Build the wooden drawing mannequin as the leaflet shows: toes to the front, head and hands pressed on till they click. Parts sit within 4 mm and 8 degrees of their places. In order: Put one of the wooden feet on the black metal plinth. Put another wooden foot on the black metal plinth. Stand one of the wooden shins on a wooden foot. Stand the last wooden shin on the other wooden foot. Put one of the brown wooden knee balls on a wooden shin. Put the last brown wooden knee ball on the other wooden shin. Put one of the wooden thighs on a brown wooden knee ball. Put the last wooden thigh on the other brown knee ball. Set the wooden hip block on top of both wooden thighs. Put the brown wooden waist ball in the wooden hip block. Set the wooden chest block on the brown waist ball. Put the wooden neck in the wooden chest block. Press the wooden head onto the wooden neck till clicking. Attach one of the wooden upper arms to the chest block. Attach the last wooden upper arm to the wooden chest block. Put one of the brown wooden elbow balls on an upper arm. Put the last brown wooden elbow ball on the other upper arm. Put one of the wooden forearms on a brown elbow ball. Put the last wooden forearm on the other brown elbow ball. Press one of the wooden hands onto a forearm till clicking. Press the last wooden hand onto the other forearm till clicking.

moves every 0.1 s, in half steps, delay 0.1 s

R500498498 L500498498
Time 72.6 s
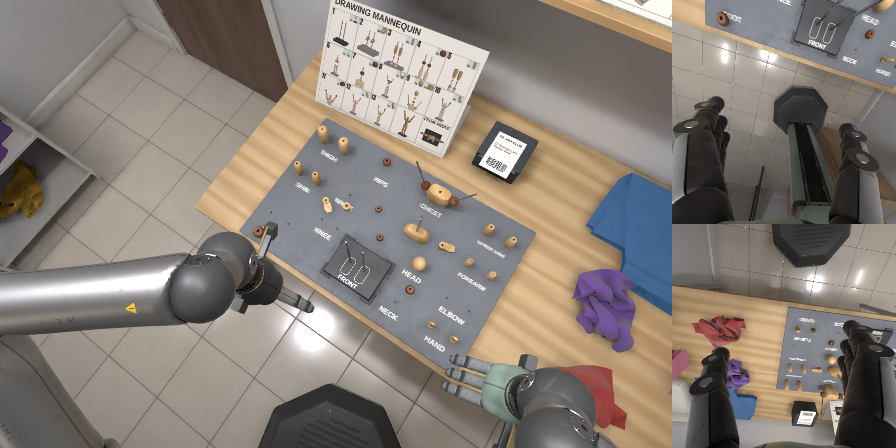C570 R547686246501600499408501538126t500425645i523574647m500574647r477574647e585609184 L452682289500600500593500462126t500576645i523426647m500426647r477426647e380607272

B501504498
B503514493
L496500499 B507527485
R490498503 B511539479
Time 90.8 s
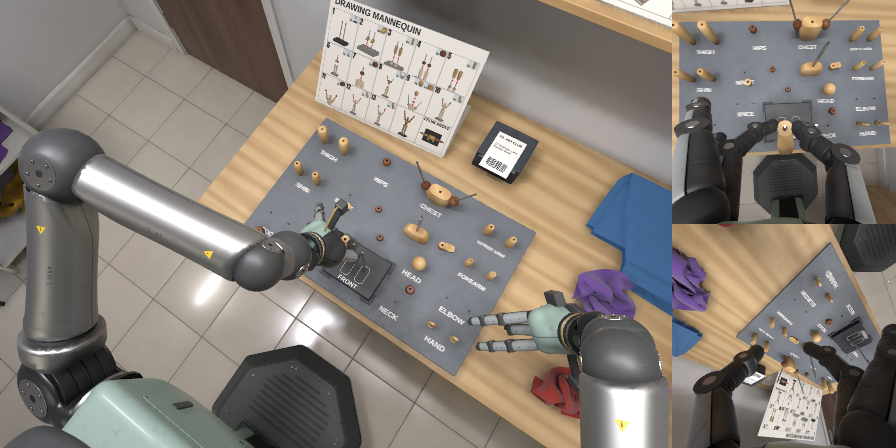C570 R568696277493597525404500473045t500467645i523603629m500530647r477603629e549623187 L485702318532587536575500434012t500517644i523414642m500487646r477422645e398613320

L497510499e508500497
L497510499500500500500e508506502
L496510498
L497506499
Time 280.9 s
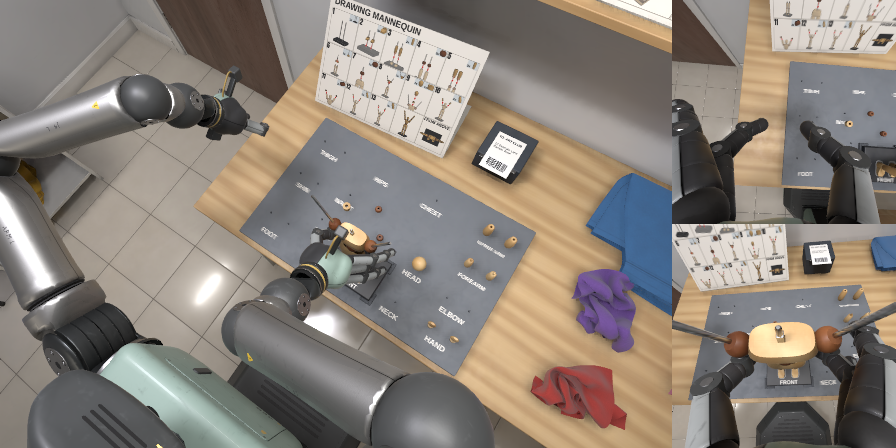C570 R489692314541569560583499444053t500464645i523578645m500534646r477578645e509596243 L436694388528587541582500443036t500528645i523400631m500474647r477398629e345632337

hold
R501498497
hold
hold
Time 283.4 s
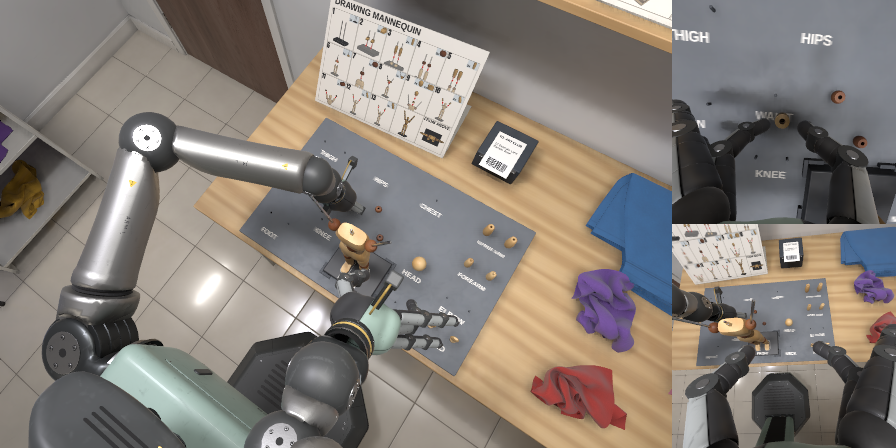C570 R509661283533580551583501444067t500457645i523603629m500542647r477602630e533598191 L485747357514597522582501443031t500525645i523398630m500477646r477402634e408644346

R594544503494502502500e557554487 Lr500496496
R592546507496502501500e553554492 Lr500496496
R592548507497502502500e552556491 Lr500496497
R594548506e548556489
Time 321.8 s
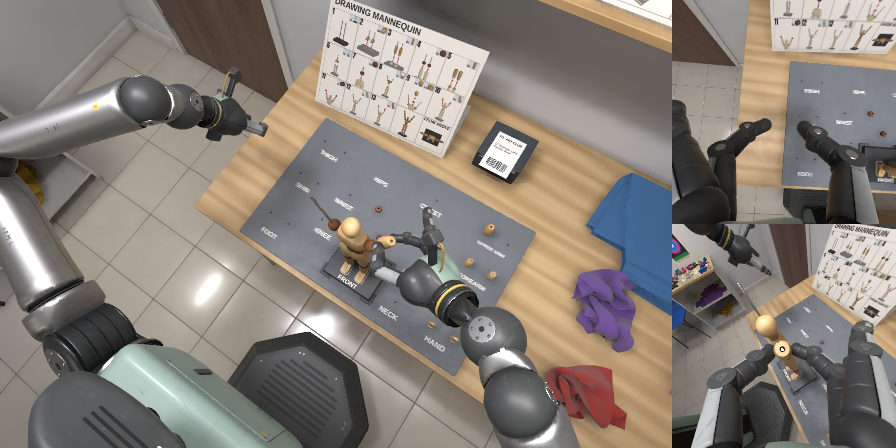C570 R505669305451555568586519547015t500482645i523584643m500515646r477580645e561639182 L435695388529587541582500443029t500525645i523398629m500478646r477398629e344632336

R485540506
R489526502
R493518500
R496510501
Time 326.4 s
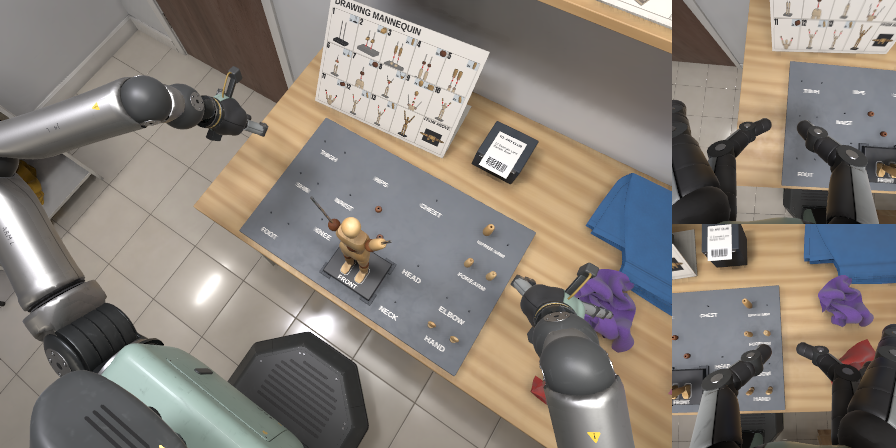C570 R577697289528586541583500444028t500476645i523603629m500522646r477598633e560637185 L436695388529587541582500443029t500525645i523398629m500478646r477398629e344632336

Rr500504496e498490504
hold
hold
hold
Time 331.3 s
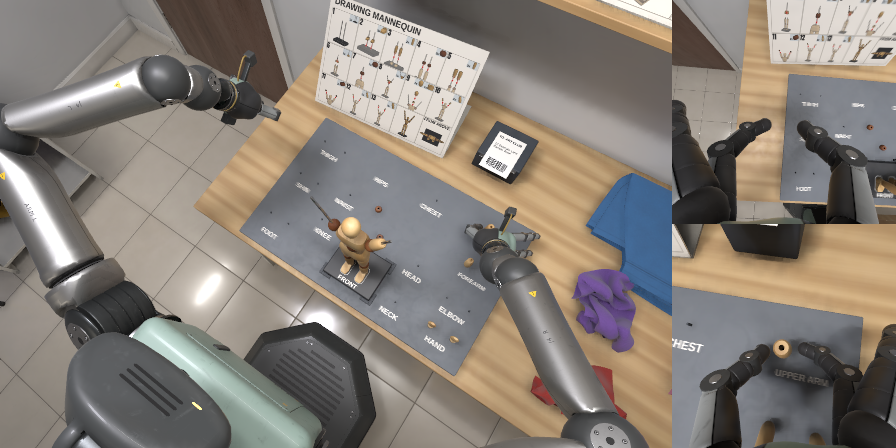C570 R572751335520581555594500466032t500474645i523603629m500524646r477602629e570655230 L442695397529587541582500443029t500525645i523398629m500478646r477398629e351632345

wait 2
Rt500504500m500497500
Rt500505500m500496500
Rt500505500m500496500
Rt500505500m500496500
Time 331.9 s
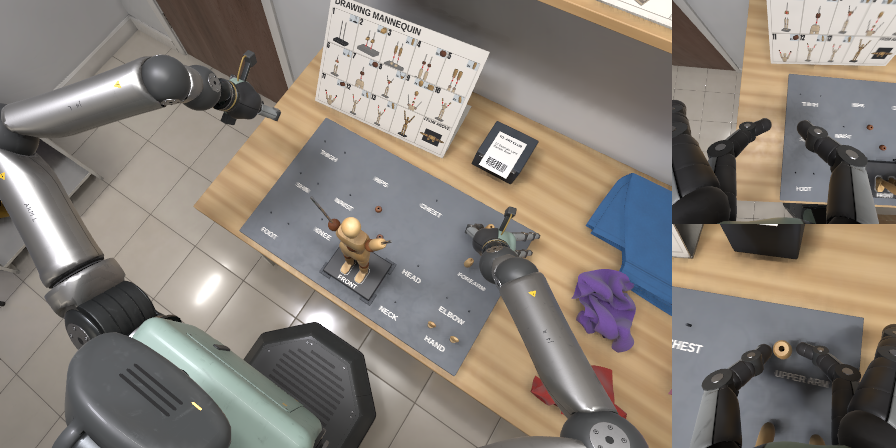C570 R572751335520581555594500466026t500477645i523603629m500521646r477602629e570655230 L442695397529587541582500443029t500525645i523398629m500478646r477398629e351632345

Rt500505500m500496500
Rt500505500m500496500
Rt500505500m500496500
Rt500502499m500497499
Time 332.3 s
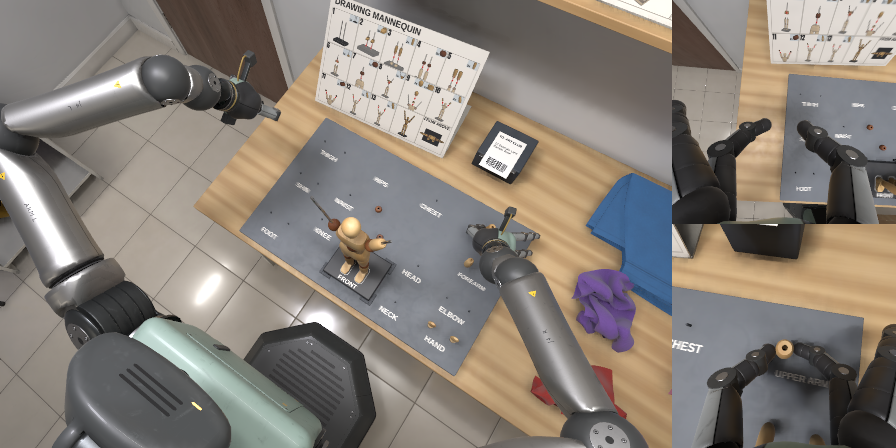C570 R572751335520581555594500466018t500482645i523603629m500518647r477602629e570655230 L442695397529587541582500443029t500525645i523398629m500478646r477398629e351632345

Rt500506497i500496503m500490496r500497503
Rt500510495i500494505m500483493r500494505
Rt500512495i500494505m500481492r500494505
Ri500494505r500494505
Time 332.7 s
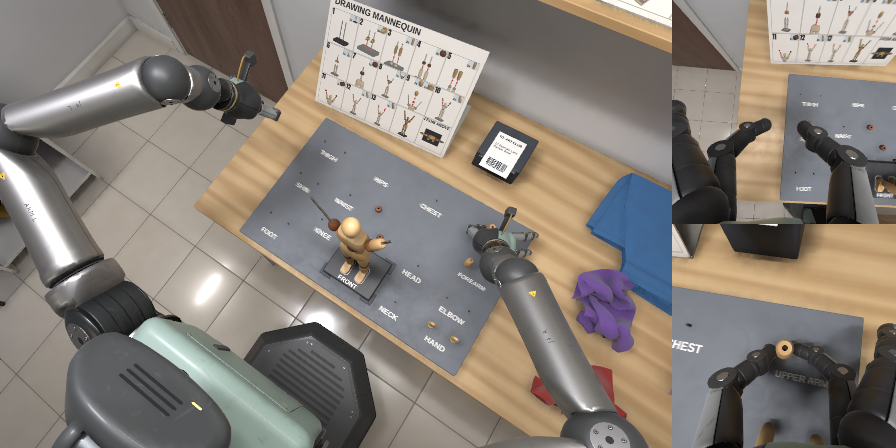C570 R572751335520581555594500466015t500483644i523598633m500516646r477598633e570655230 L442695397529587541582500443029t500525645i523398629m500478646r477398629e351632345

Ri500494505r500494505
Ri500493505r500493505
R499492498i500493504
R499482498i500493504
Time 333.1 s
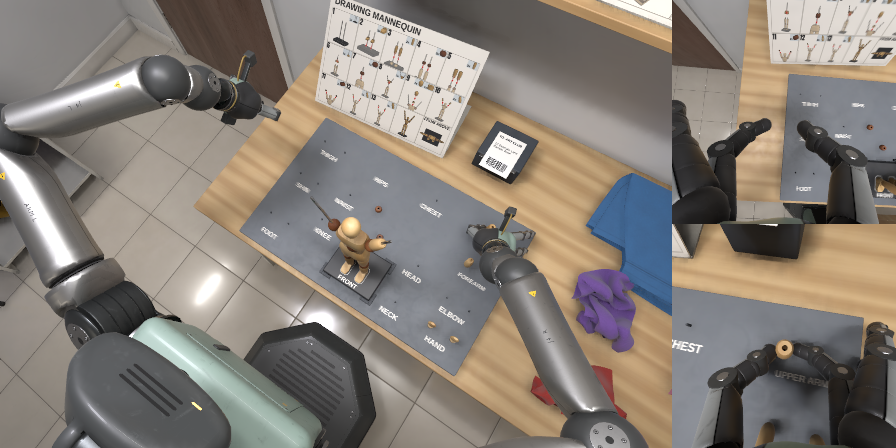C570 R572751335520581555594500466015t500483644i523592638m500516646r477591638e570655230 L442695397529587541582500443029t500525645i523398629m500478646r477398629e351632345

R494466499500498500500i500493504r500496503e497480499
R488448496499498498500i500493504r500495503e496470498
R472432495496496498500i500493504r500496502e493460497
R455420495496492498500r500499500e490454500
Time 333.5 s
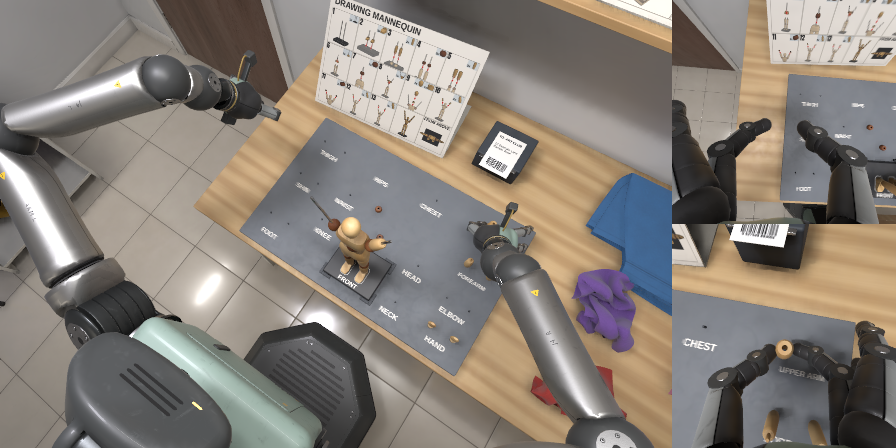C570 R569740335519581555595499468015t500483644i523582643m500516646r477585642e570649228 L442695397529587541582500443029t500525645i523398629m500478646r477398629e351631345

R444414493494490499500i500496502r500499501
R438410492493490497500r500496502
R438412492493490497500r500497502
R438414492493490497500r500501499
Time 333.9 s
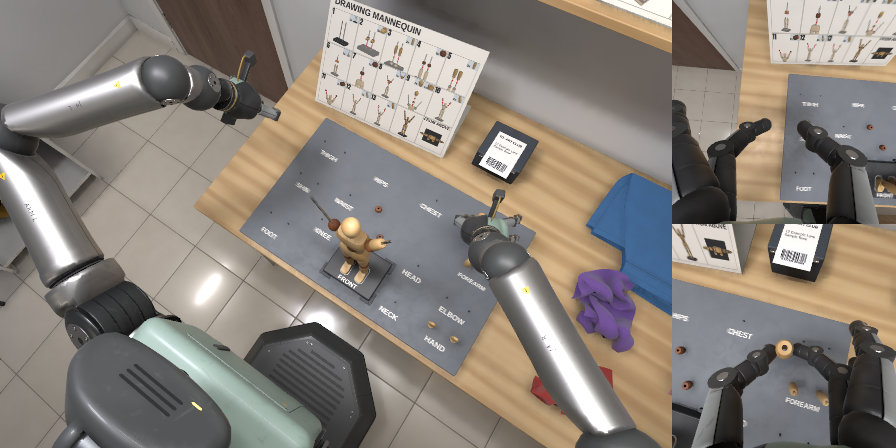C570 R557722333517583553597496475015t500483644i523579645m500516646r477583644e567638227 L442695397529587541582500443029t500525645i523398629m500478646r477398629e351632345

R438412492493490497500i500499500r500500499
R438412492492488496500e471440510
R438412492492488496500r500497501e468440510
R438412492495490496500r500495502e468446510
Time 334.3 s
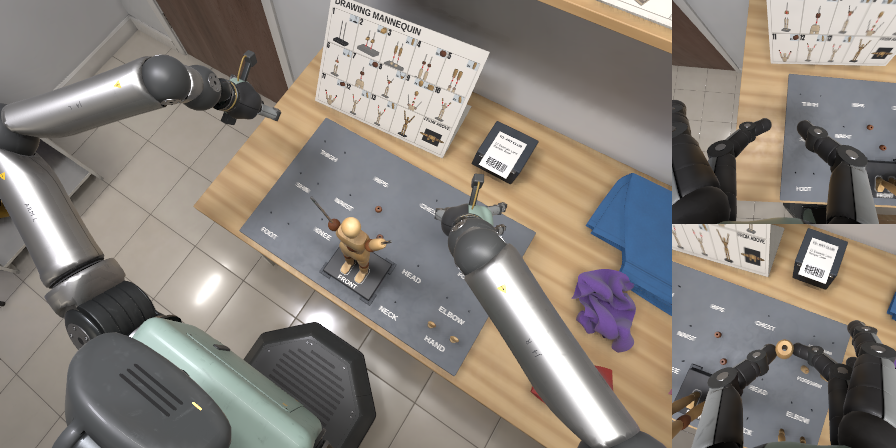C570 R544703332515585550598492484015t500483644i523578645m500516646r477582643e561625228 L442695397529587541582500443029t500525645i523398629m500478646r477398629e351632345

R435414491495490496500e466448511
R432420489493490497500e463448513
R426424488493488497500e459450514
R422426489494488495500
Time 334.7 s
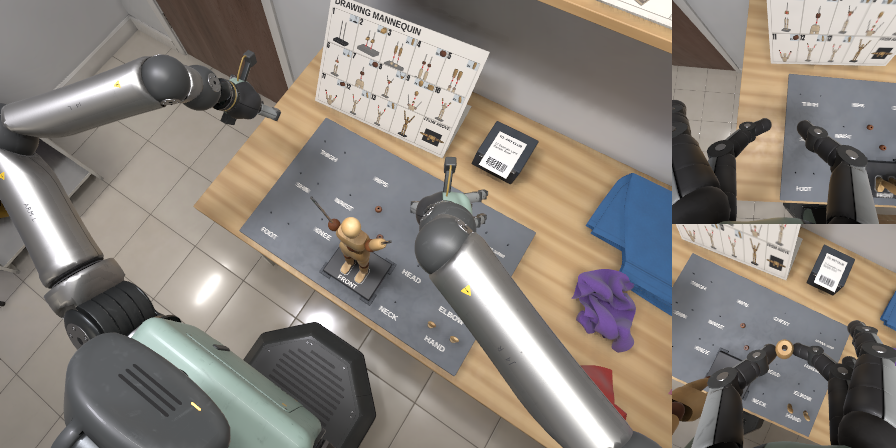C570 R529685330514587548599489492015t500483644i523578645m500516646r477578645e553614230 L442695397529587541582500443029t500525645i523398629m500478646r477398629e351631345

R416432488494488495500
R413438487494488495500
R413444487495490496500
R410444487495488496500
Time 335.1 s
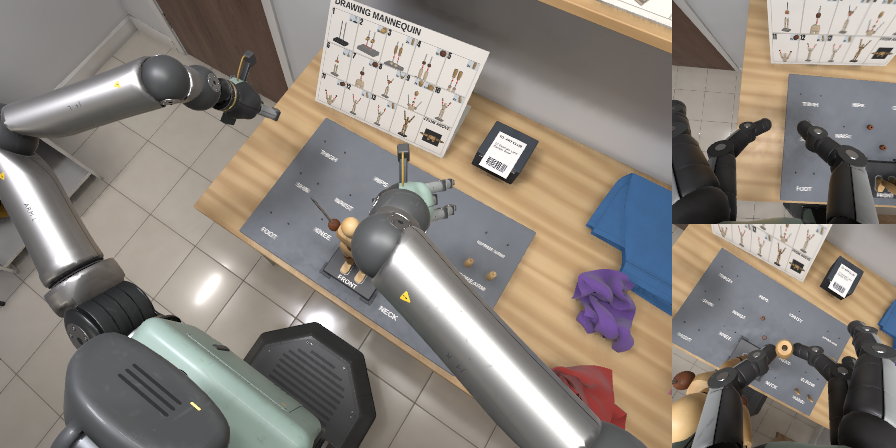C570 R510672327514588546599484501015t500483644i523578645m500516646r477578645e542604233 L442695397529587541582500443029t500525645i523398629m500478646r477398629e351631345

R410444487494488495500
R410444487494488495500
R409444485494490495500
R409444485494490495500e420454500
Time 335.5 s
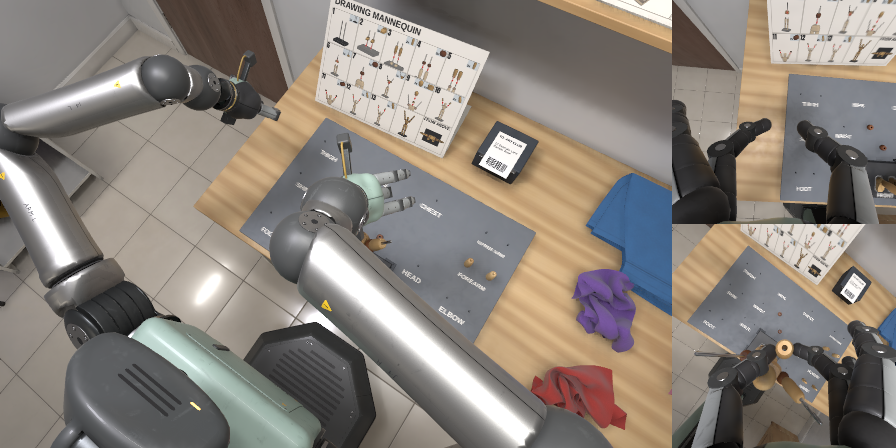C570 R490660325514589543598480510015t500483644i523578645m500516646r477578645e528595236 L442695397529587541582500443029t500525645i523398629m500478646r477398629e351631345

R415446486497488495500e413452487
R417446485497488495500
R430458487495486493500
R454476490494486492500
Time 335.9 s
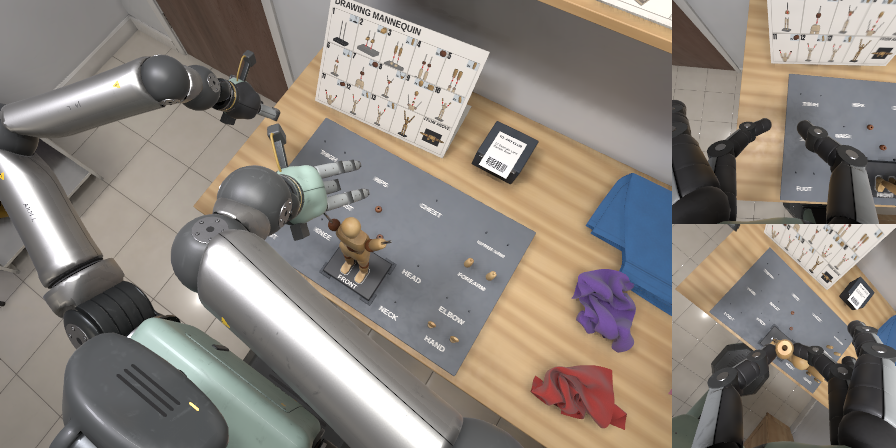C570 R473649322515590541595476519015t500483644i523578645m500516646r477578645e511587235 L442695397529586541582500443029t500525645i523398629m500478646r477398629e351631345

R478494493495488493500
R497510492
R504514492
R504508495
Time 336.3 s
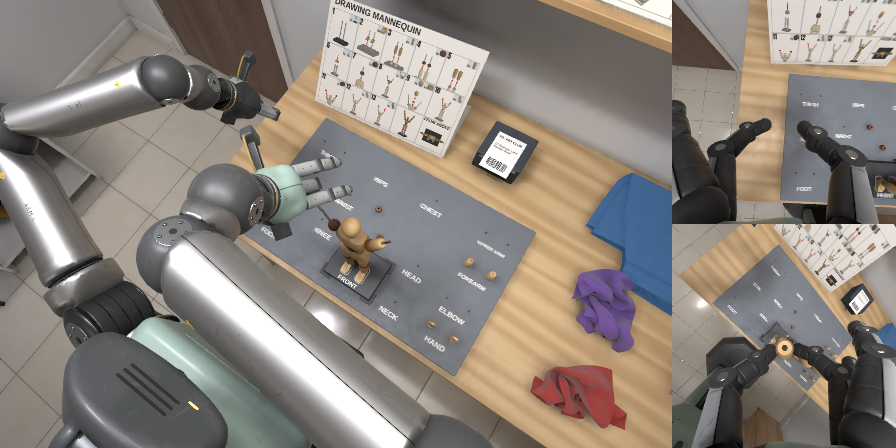C570 R470650321515590540593473525015t500483644i523578645m500516646r477578645e509586235 L442695397529587541582500443029t500525645i523398629m500478646r477398629e351631345

hold
hold
hold
R502500503501498497500
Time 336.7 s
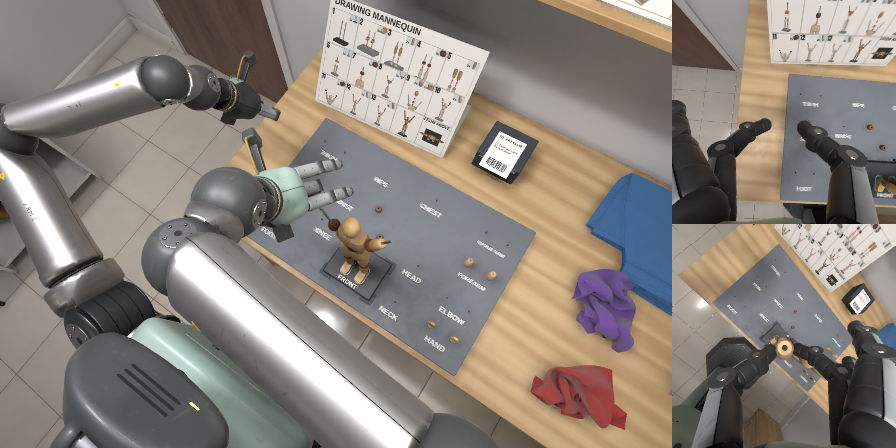C570 R470650321515590540593474525015t500483644i523578645m500516646r477578645e509586235 L442695397529587541582500443029t500525645i523398629m500478646r477398629e351631345

R504502512501498494500
R501506519503498493500
R499506520503498493500
R500508514502498496500
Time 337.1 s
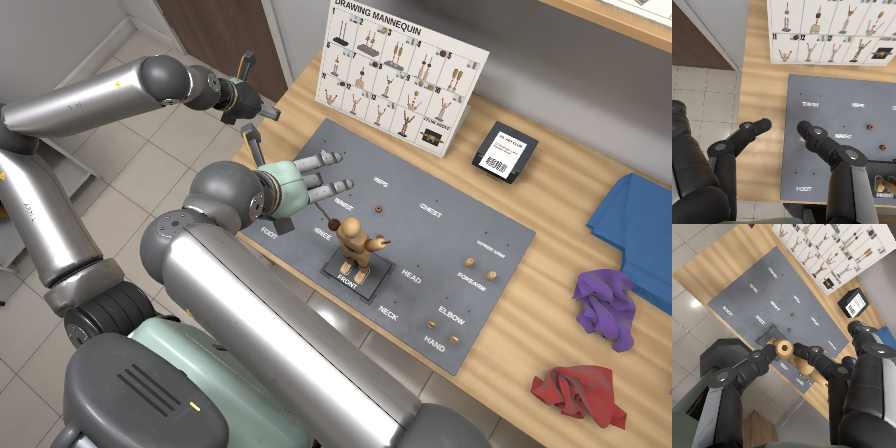C570 R470652326518589541591469526015t500483644i523578645m500516646r477578645e506586238 L442695397529587541582500443029t500525645i523398629m500478646r477398629e351631345

R503510505503498498500
R506510498
R505510494
R505516494500500500500
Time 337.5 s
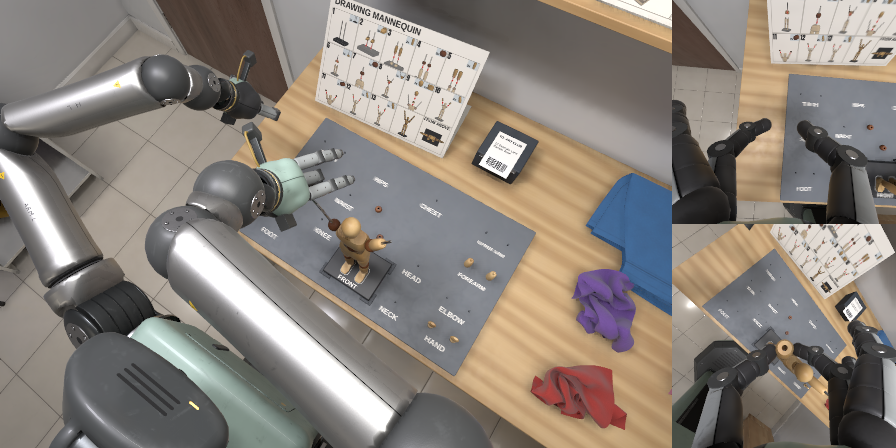C570 R471654327519589542591468526015t500483644i523578645m500516646r477578645e507587239 L442695397529587541582500443029t500525645i523398629m500478646r477398629e351631345

R507522493
R514536488
R520550484
R525558483
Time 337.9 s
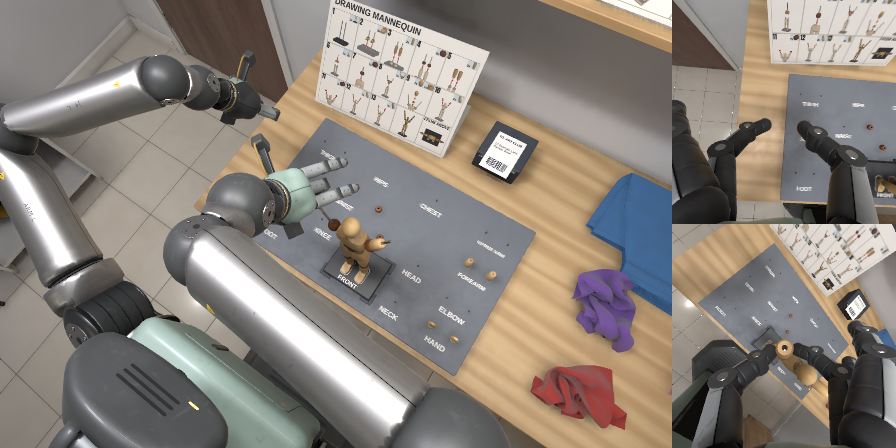C570 R474662325519589542591468527015t500483644i523578645m500516646r477578645e512589240 L442695397529587541582500443029t500525645i523398629m500478646r477398629e351631345

R522560482
R517550486
R514536488e512508506
R510524490
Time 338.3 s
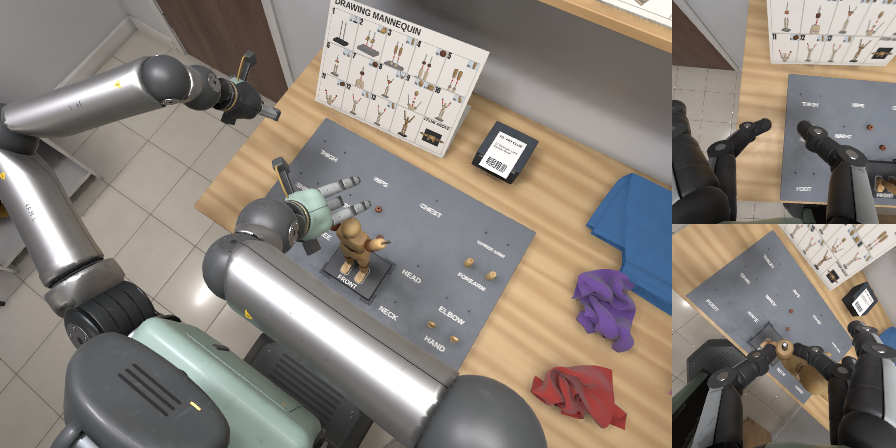C570 R478673322519589542591468527015t500483644i523578645m500516646r477578645e517592242 L442695397529587541582500443029t500525645i523398629m500478646r477398629e351631345

R506514491
R504508495
hold
R501498497
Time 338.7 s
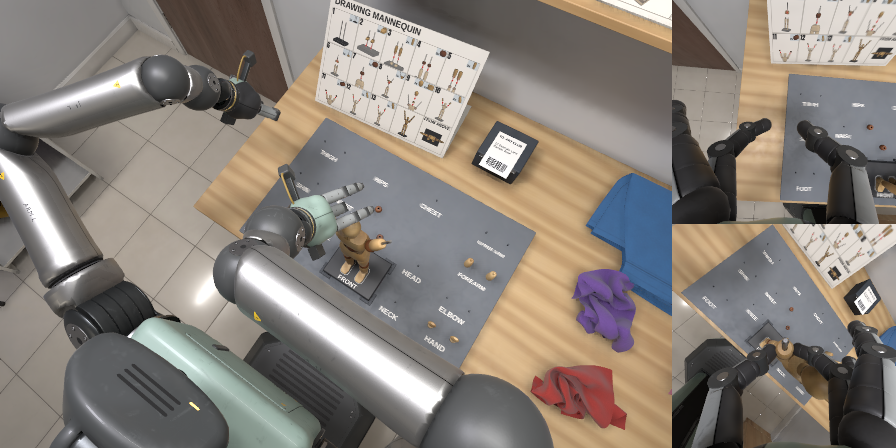C570 R479676322519589542591468527015t500483644i523578645m500516646r477578645e518592242 L442695397529587541582500443029t500525645i523398629m500478646r477398629e351631345

hold
hold
hold
R502498496
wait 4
Lt500502501m500497501
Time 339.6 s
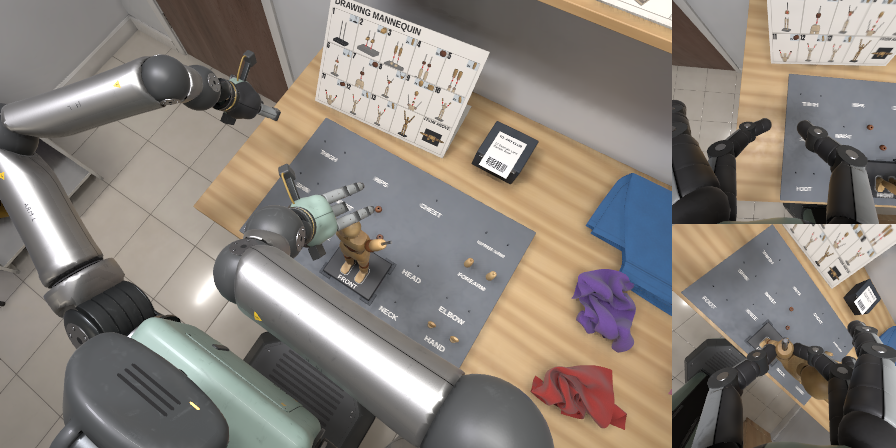C570 R479675322519589542591468527015t500483644i523578645m500516646r477578645e518592242 L442695397529587541582500443029t500525645i523398629m500478646r477398629e351631345

Lt500515505m500485504
Lt500529505m500467504
Lt500542501m500457500
Lt500538497m500462496
hold
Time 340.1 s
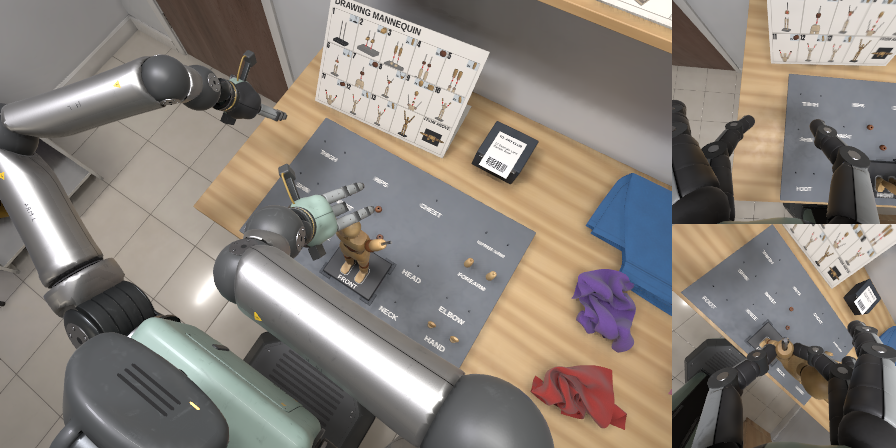C570 R479675322519589542591468527015t500483644i523578645m500516646r477578645e518592242 L442695397529587541582500443094t500554650i523398629m500442651r477398629e351631345

Lt500516496
Lt500509497
hold
Lt500502499
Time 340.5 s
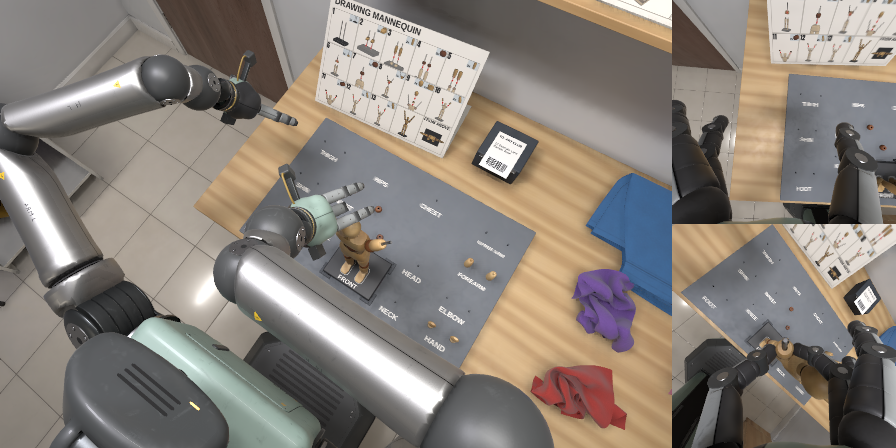C570 R479675322519589542591468527015t500483644i523578645m500516646r477578645e518592242 L442695397529587541582500443126t500574646i523398629m500427647r477398629e351631345

Rm500483493 Lm500501500
Rt500505498m500492497 L502500496t500497500m500504500
Rt500499500m500499500 L505502494498502501500t500493500m500507500
Rm500501500 L510506490t500490500m500509500
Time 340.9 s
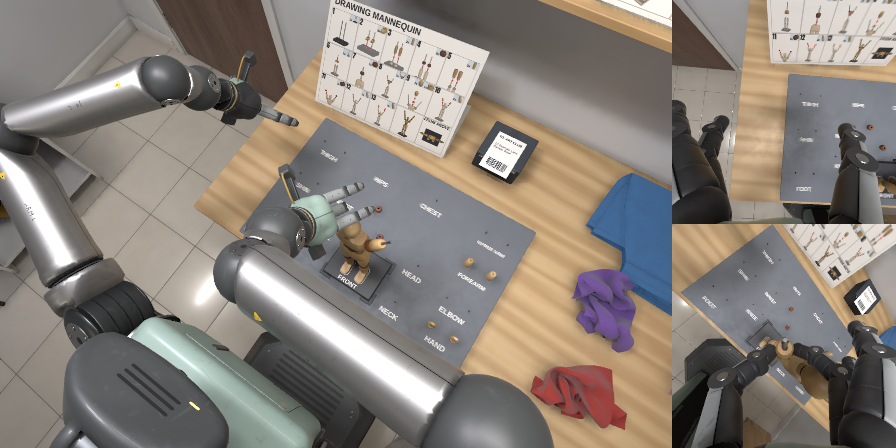C570 R479675322519589542591468527016t500483644i523578645m500517646r477578645e518592242 L442695397529587541582500443126t500574645i523398629m500429647r477398629e351631345

Rt500499500 L517512486497504502500t500489500m500510500
Rm500501500 L524518481495506503500t500491499m500511500
Rt500498500m500501500 L531522478493508505500t500492499m500511499
R500494493t500496500m500504500 L538528474495510506500t500494500m500511500
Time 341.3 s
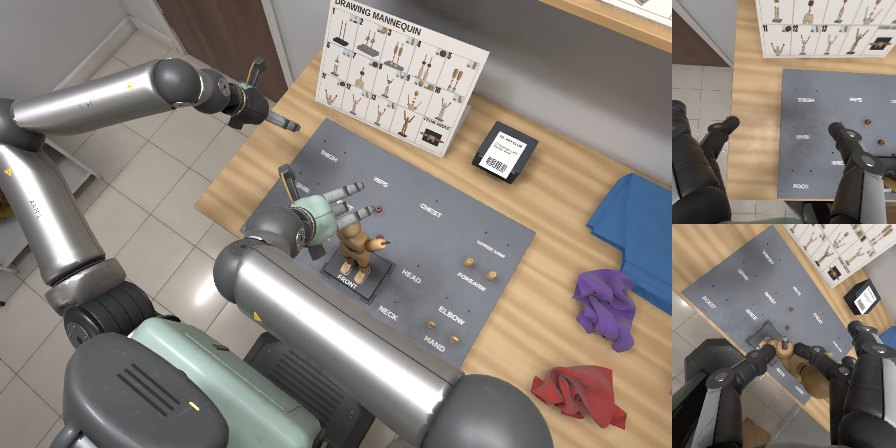C570 R479675322519589542591468527020t500481645i523578645m500518646r477578645e518592242 L448699394528589536580499440100t500561645i523398629m500444647r477398629e356631347

R500486486m500503500 L543532470493512507500t500494500m500511500
R502472474500502500500t500496500i500512494r500511494 L543534468490512507500t500493500m500511498
R504458463500504500500i500517491m500501500r500514492 L545536467492510506500t500492500m500512493
R526448467501508504500i500519489m500501500r500518490 L545538467493510507500t500491499m500512488
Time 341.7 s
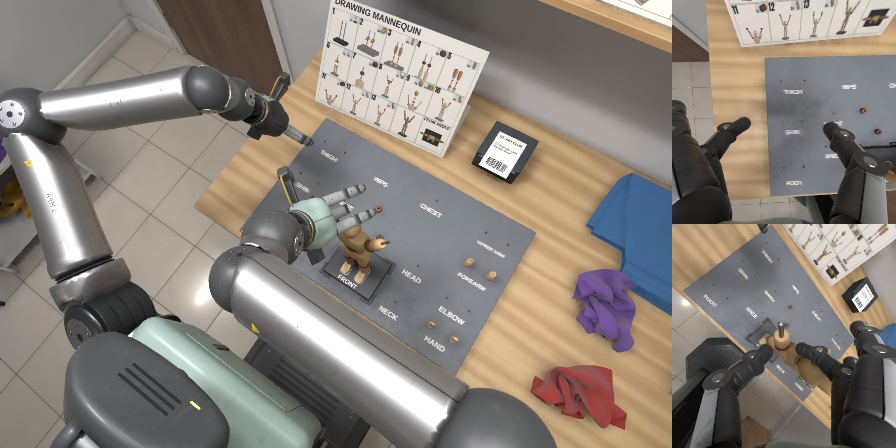C570 R479671318519589542591468526026t500477645i523583643m500521646r477582643e519591239 L456707388526592529575500434082t500555645i523398629m500455646r477398629e364630350

R559448483501516509500r500514491 L546536468493512507500t500491499m500511486e560496512
R584448495502524511500i500508493r500511492 L549536469493512507500t500491496m500510490
R595448500502526511500i500507494 L549538469493510507500t500491493m500510495
R595448500504526509500 L544538469493510507500t500491490m500509498
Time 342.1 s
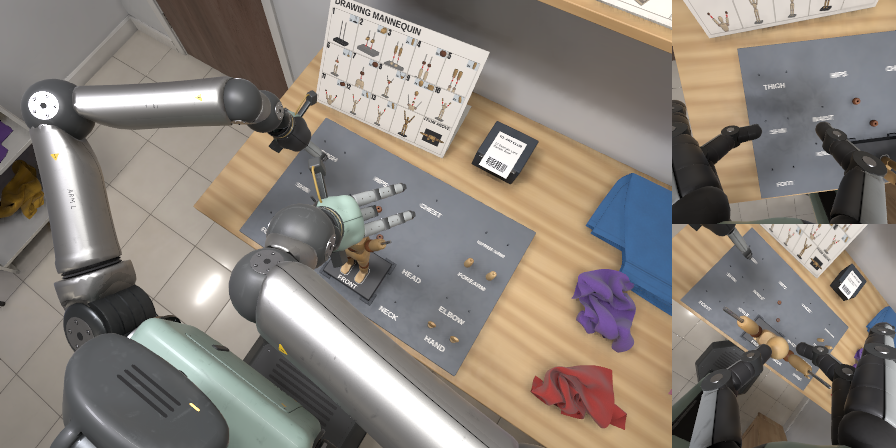C570 R495659316519589540596475510028t500476645i523598633m500522646r477600632e527591227 L467716381522595521569500427055t500544642i523398629m500471631r477398629e380630354

R594448498504526509500i500504496e521506466 L543536468495510506500t500491488m500505500
R595456497504528509500i500502498r500501499e516504467 L545536467495508506500t500490490m500503500
R600470494506528508500r500501499e513502462 L545538467495510506500t500491493
R604494489507526507500e525510463 L546538468495510506500t500492497m500501500
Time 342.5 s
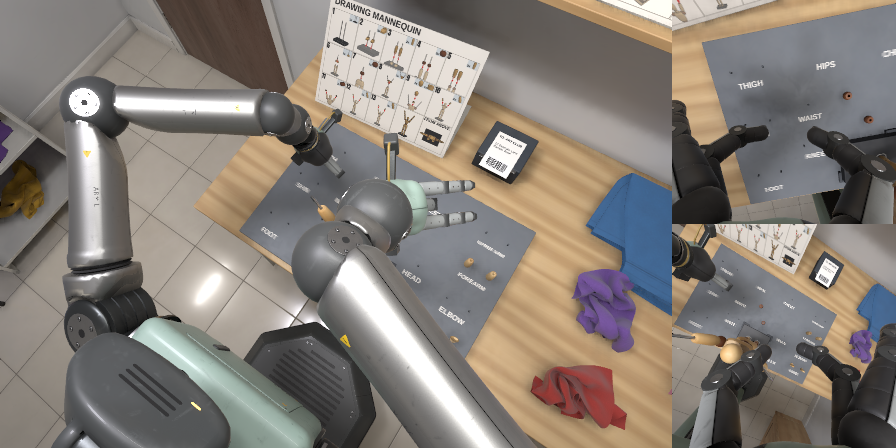C570 R516650316521590539598482490028t500476645i523602630m500522646r477601630e532592219 L477725374518597515563500422037t500532629i523398629m500477631r477398629e393632355

R601518484507524507500e542524469 L546536468496510508500t500493499
R593542480506522505500r500502498 L546536468494510509500t500502502m500503499
R587558474505520504500 L546538468494510509500t500497501m500501500
R581562473505518504500 L544538469493510507500t500497500
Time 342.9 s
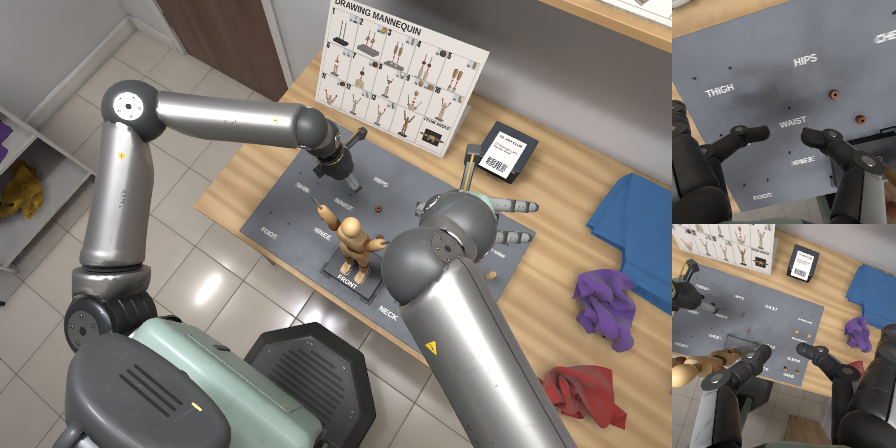C570 R538658312523589540595488473028t500476645i523602629m500522646r477601631e542599212 L488734367513599509557500418032t500528629i523398629m500478630r477398629e408636354

R579564474505516504500 L544538469494512509500
R578566475505516504500 L544536469496512508500m500499500
R577566474505516504500 L544536469496512508500
R577564474505516504500 L541534472494510509500
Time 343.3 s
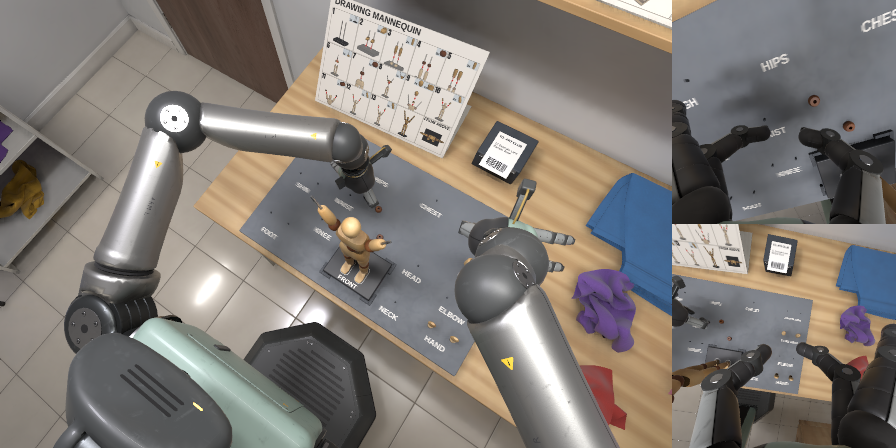C570 R555673307524588540592492461028t500476645i523602629m500522646r477601631e554610206 L498742361507600504549500413029t500524629i523398629m500478630r477398629e423641351

R578564475505516504500 L535530473496510508500
R578564475505516504500 L527526479497508507500
R578564475507518503500 L521520485499506506500
R570558478506516501500 L515512490498504504500
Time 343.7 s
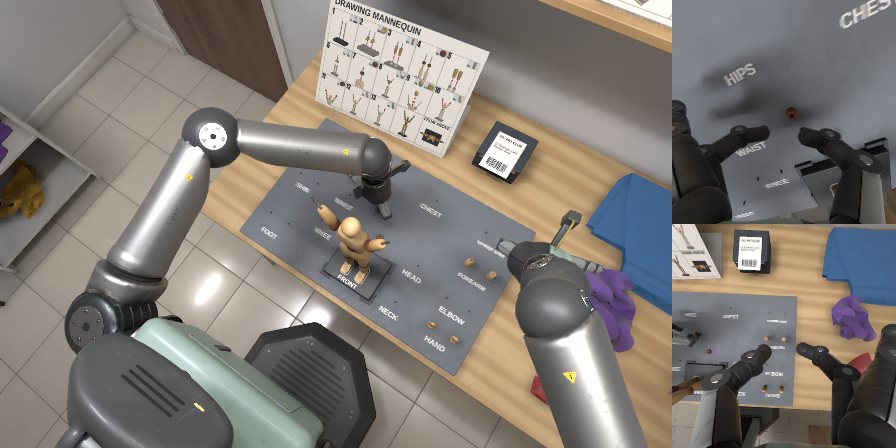C570 R573687302526588540586497450028t500476645i523602629m500522646r477601631e562623199 L505749356501600501544500410029t500524629i523398629m500477630r477398629e435646346

R560550481506512501500 L507508493
R543538485503510501500 L502504496
R526524489503506501500
R513508494502504499500
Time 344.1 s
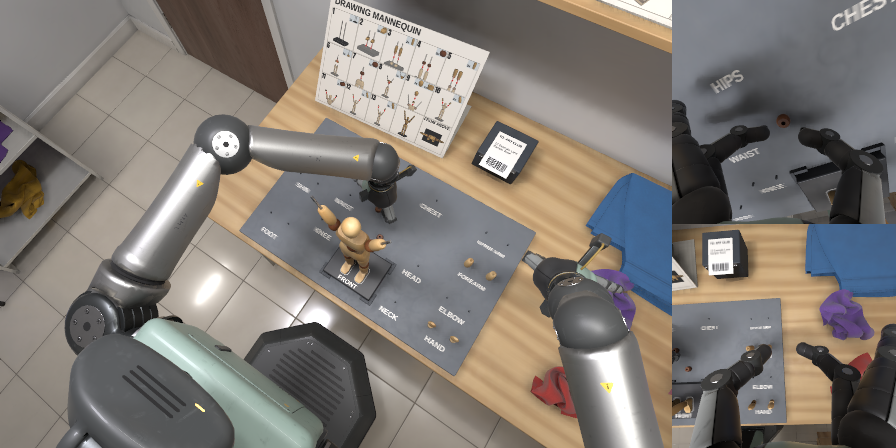C570 R583696299528587540583499444028t500476645i523602629m500522646r477601631e564629196 L507750355500600500543500410029t500524629i523398629m500477630r477398629e437647345

R502502496
hold
hold
hold
hold
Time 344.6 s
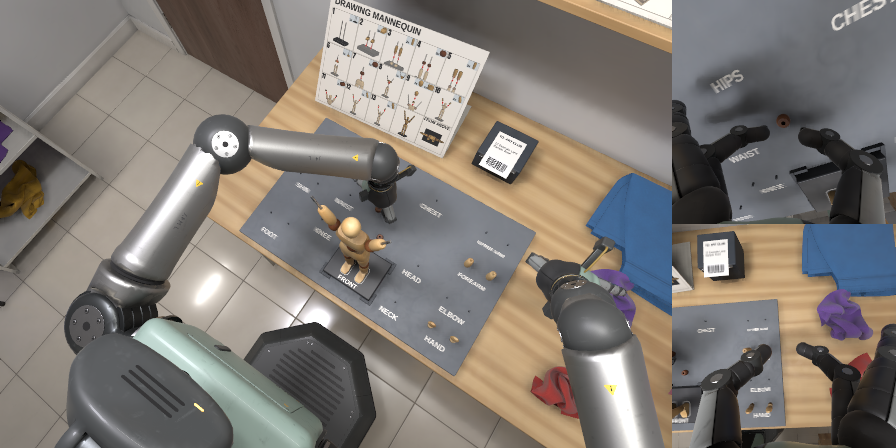C570 R585697298529587541582500443028t500476645i523602629m500522646r477601631e565630195 L507750355500600500543500410029t500524629i523398629m500477630r477398629e437647345

hold
R494496502 L494498502
R492496503
hold
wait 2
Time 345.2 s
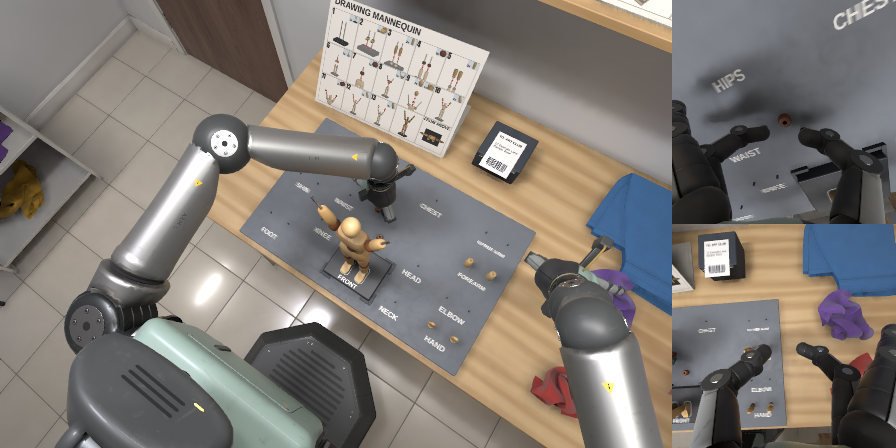C570 R584697299529587541582499443028t500476645i523602629m500522646r477601631e565630196 L506750355500600500543500410029t500524629i523398629m500477630r477398629e437647345

L497500499
L497506499500502500500
L496510498
L496510498
L496510498
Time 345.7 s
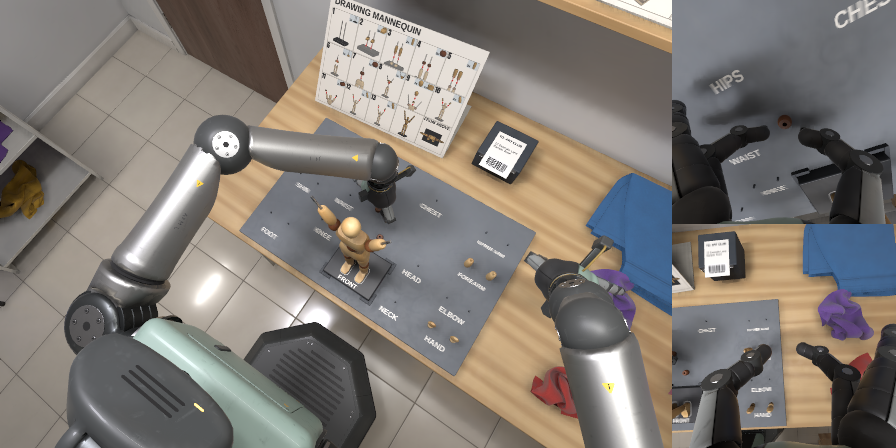C570 R584697299529587541582500443028t500476645i523602629m500522646r477601631e565630196 L506752355500600500542500409029t500524629i523398629m500477630r477398629e437648345

L496510498
L496510498
L496510498
L497508499
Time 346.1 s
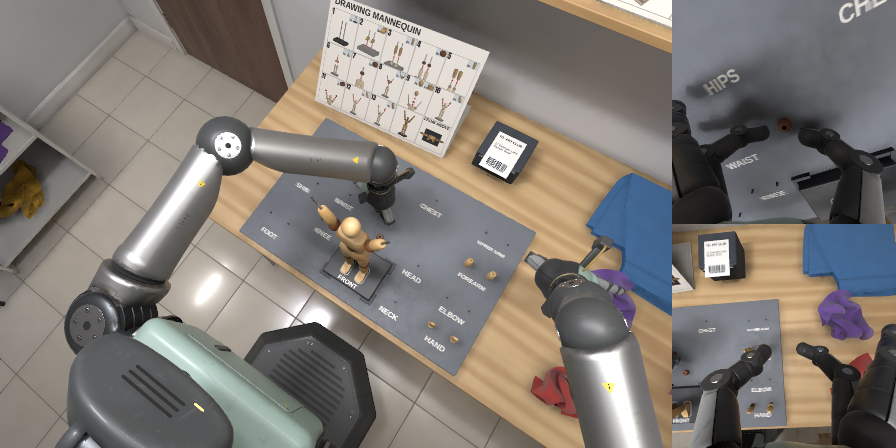C570 R584697299529587541582500443028t500476645i523602629m500522646r477601631e565630196 L506754355500600500542500409029t500524629i523398629m500477630r477398629e438650345

L497508499
L497510499
L497510499
L497510499
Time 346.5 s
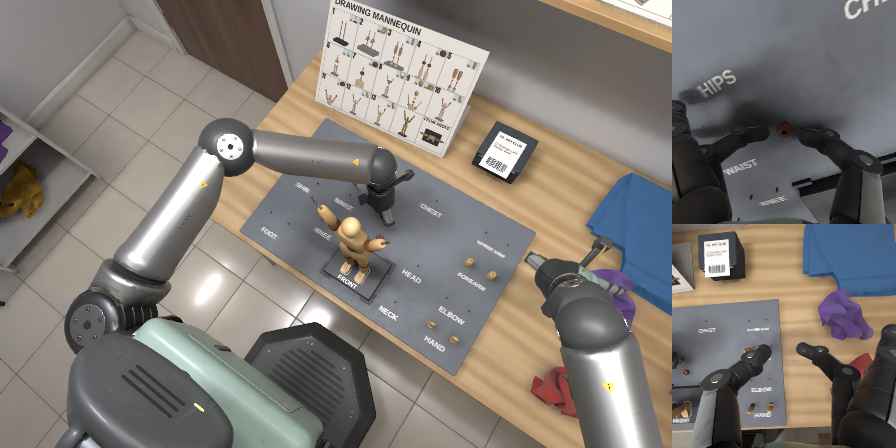C570 R584697299529587541582500443028t500476645i523602629m500522646r477601631e565630196 L506756355500600500542500409029t500524629i523398629m500477630r477398629e438651345

L496510498
L497510499
L497498499
Lt500500501
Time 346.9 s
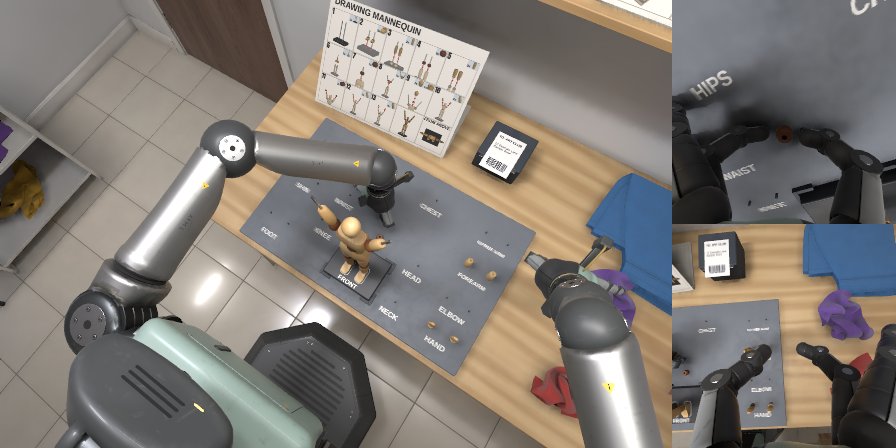C570 R584697299529587541582500443028t500476645i523602629m500522646r477601631e565630196 L506758355500600500542500409029t500524628i523398629m500477630r477398629e438652345

hold
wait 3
Lt500499500m500501500
Lt500495500m500505500
L497500499
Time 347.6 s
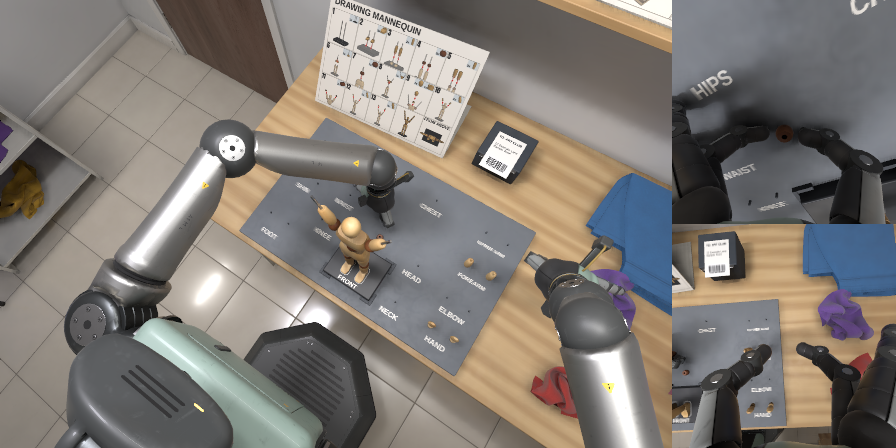C570 R584697299529587541582500443028t500476645i523602629m500522646r477601631e565630196 L506758355500600500542500409029t500524629i523398629m500478630r477398629e438652345

Lm500505500
L497500499t500497500m500505500
hold
Lt500497500m500505500
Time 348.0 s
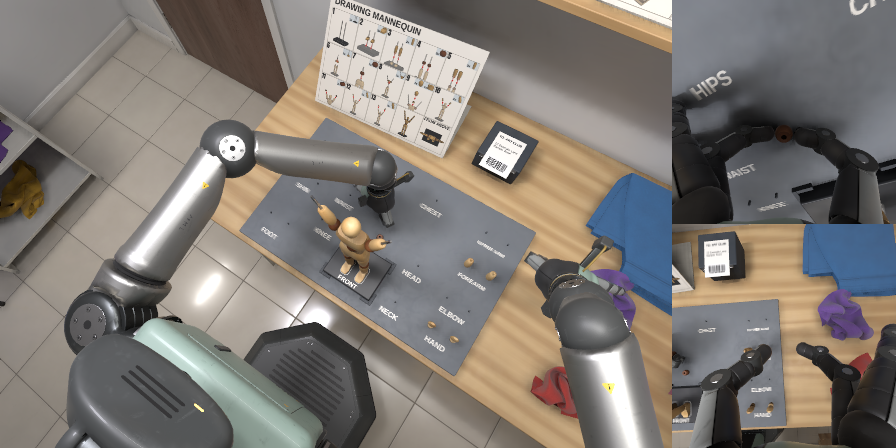C570 R584697299529587541582500443028t500476645i523602629m500522646r477601631e565630196 L506758355500600500542500409020t500520629i523398629m500483630r477398629e438652345

Lt500497500m500505500
Lt500499500m500502500
Lt500499499i500501501m500502499r500501501
Lt500498498i500505504m500504497r500506505
Li500506505
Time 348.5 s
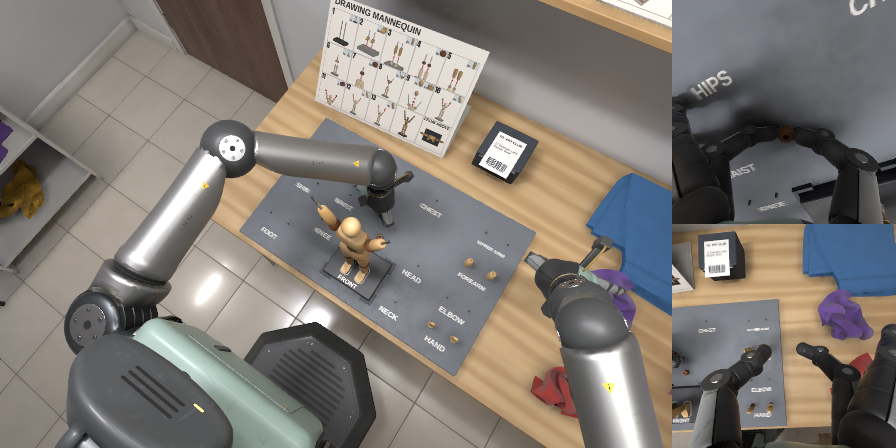C570 R584697299529587541582500443028t500476645i523602629m500522646r477601631e565630196 L506758355500600500542500409015t500519629i523399630m500487630r477399630e438652345

Lt500496499i500506505m500505498r500506505
Li500506505r500506505
L499500498500500500500i500506505r500506505
Li500506505r500506505
